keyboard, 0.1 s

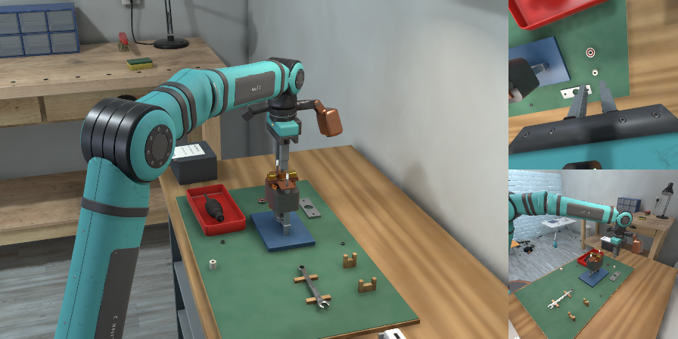R 65 610 1325, 0 100 -1, -27 1 96, 23. Camera 728, 0 43 90, 100 1 0

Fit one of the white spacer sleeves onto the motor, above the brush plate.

> f13
